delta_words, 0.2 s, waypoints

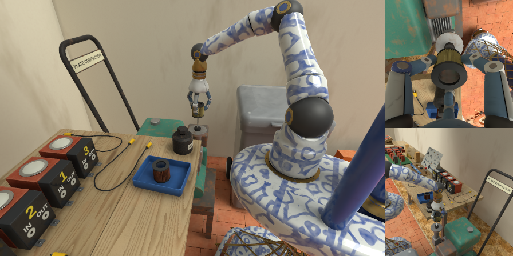R 30 438 854, -1 100 -1, 71 0 -70, 52, tips 0 -33 146, 30 16 146, -30 17 146. Base. Camera 536, 1 54 84, 100 -1 0

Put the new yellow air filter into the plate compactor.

R down 44 near 1 tipaway 0 close 15t500508498i490494497m510494497 B500500500
